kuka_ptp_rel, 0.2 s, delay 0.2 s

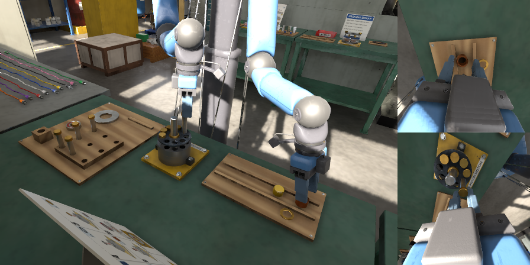R joints -49 29 81 0 -111 107, 418 177 163, -1 0 -100, -85 -53 1, 21. L joints 43 12 85 -8 -85 33, 412 564 50, 6 24 -97, 97 -25 0, 44. Torso joints 807. Base. Camera 956 550 516, -71 -43 -55, -55 83 5

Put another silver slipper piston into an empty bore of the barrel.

R: PTP_REL {A1 0.05, A2 -0.24, A3 -2.23, A4 0.01, A5 2.43, A6 -0.05}
R: GRIP(0.0)
L: PTP_REL {A1 -0.02, A2 0.10, A3 -0.20, A4 -0.01, A5 0.06, A6 0.02}
L: GRIP(44.8)
